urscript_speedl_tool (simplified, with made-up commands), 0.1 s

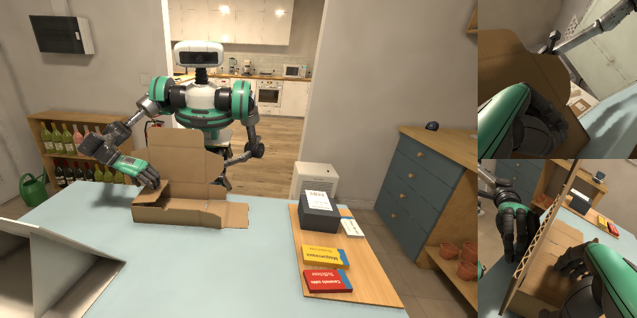R -322 443 699, 18 96 19, 98 -17 -7, 58, tips 15 10 124, 21 83 125, 4 82 125, -13 84 121, -28 86 109. L -268 485 784, -69 53 -49, 43 85 31, 0, tips 15 -41 123, 22 -51 126, 5 -50 125, -13 -51 122, -26 -52 109. Base. Camera 1341, 2 43 90, 100 -4 0

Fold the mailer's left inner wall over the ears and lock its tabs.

right: speedl(in_tool([-0.001, 0.002, 0.017, 0.00, 0.00, 0.00]), a=5)
right: rq_move(99)
right: set_thumb([0.000, 0.000, 0.000])
right: set_index([0.000, 0.000, 0.000])
right: set_middle([0.000, 0.000, 0.000])
right: set_ring([0.000, 0.000, 0.000])
right: set_little([0.000, 0.000, 0.000])
left: speedl(in_tool([-0.015, -0.009, 0.009, 0.00, 0.00, 0.00]), a=5)
left: rq_move(255)
left: set_thumb([0.000, 0.000, 0.000])
left: set_index([0.000, 0.000, 0.000])
left: set_middle([0.000, 0.000, 0.000])
left: set_ring([0.000, 0.000, 0.000])
left: set_little([0.000, 0.000, 0.000])
set_base([0.000, 0.000, 0.00])
